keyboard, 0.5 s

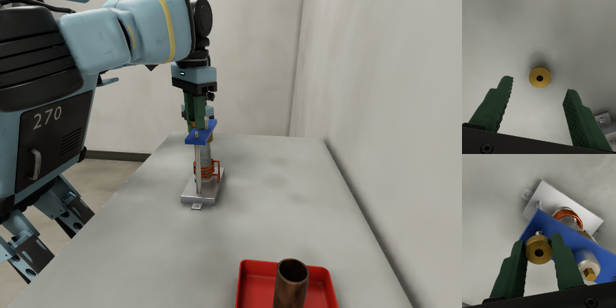R -79 182 575, 1 100 1, -62 0 79, 26. L -109 335 848, 0 100 1, 75 1 -66, 55. Base. Camera 1251, 0 42 91, 100 -1 0

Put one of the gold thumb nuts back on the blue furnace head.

R> f17 q5 x26
